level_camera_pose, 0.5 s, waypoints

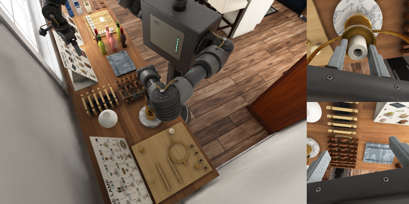R -426 614 675, 0 100 0, -72 0 69, 110. L -14 874 480, 0 100 0, -7 0 100, 38. Base. Camera 1079, 0 87 49, 100 0 0
R393654419500600500428500569110 L497718370500600500493500600038 B500500500

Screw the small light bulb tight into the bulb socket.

L497707368500600500489500599047
